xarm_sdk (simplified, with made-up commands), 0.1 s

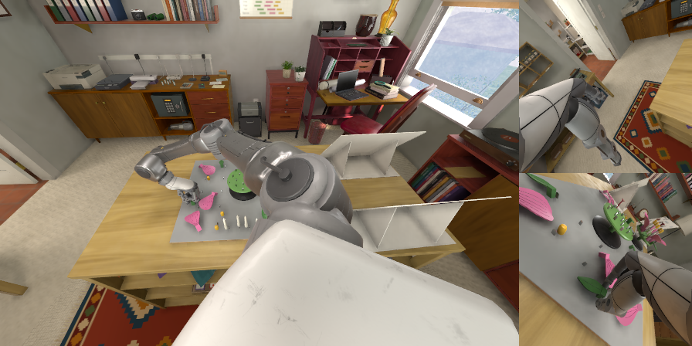R 574 -368 37, -11 17 -98, -84 -55 0, 11, tips 15 31 134, 17 70 136, 7 47 80, -11 43 71. L 587 192 483, 0 0 -100, -100 0 0, 104, tips 9 10 133, 25 -112 135, 6 -113 135, -11 -113 131. Base. Head -65 45. Camera 92 -74 697, 30 -64 -71, -90 -43 0
right.set_servo_cartesian([574.1, -367.8, 37.0, -179.9, 11.5, -56.7])
right.set_gripper_position(89)
right.move_thumb(15.3, 31.0, 134.3)
right.move_index(16.7, 69.6, 136.1)
right.move_middle(7.0, 46.6, 80.1)
right.move_ring(-10.7, 43.2, 70.8)
left.set_servo_cartesian([587.3, 192.2, 482.9, 179.9, 0.1, -90.0])
left.set_gripper_position(850)
left.move_thumb(8.8, 9.9, 133.1)
left.move_index(24.9, -112.5, 134.8)
left.move_middle(6.5, -112.5, 135.3)
left.move_ring(-11.4, -113.3, 131.3)
base.move(0.0, 0.0, 0.0)
head.move(-64.6, 45.1)

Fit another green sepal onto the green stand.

right.set_servo_cartesian([574.3, -367.7, 37.0, -179.9, 11.5, -56.7])
right.set_gripper_position(20)
right.move_thumb(16.2, 36.1, 134.4)
right.move_index(16.7, 62.6, 136.1)
right.move_middle(7.0, 46.6, 80.2)
right.move_ring(-10.7, 43.1, 70.9)
left.set_servo_cartesian([587.3, 192.1, 482.8, 179.9, 0.0, -90.0])
head.move(-64.4, 45.1)
